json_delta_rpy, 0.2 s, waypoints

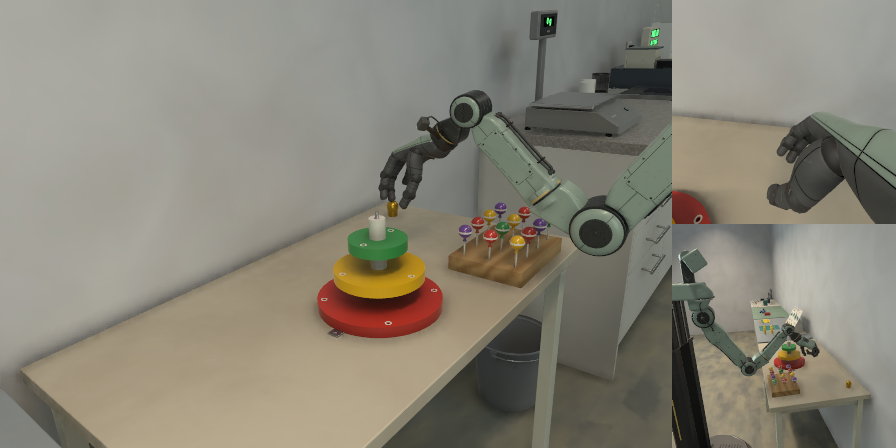R 683 240 152, 9 36 -93, 98 -17 2, 46, tips 19 23 149, 31 89 151, 8 88 150, -13 48 79. Camera -224 1068 547, 76 -55 -35, -60 -80 -6

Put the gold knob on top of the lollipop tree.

{"arm": {"position": {"x": 39.1, "y": -30.9, "z": -7.9}, "rotation": {"roll": -4.9, "pitch": 0.4, "yaw": 1.5}, "thumb": {"thumb_x": 0.2, "thumb_y": 0.2, "thumb_z": 0.0}, "index": {"index_x": 0.0, "index_y": 0.1, "index_z": 0.0}, "middle": {"middle_x": 0.0, "middle_y": -0.1, "middle_z": 0.0}, "ring": {"ring_x": 0.0, "ring_y": 0.3, "ring_z": -0.2}}}
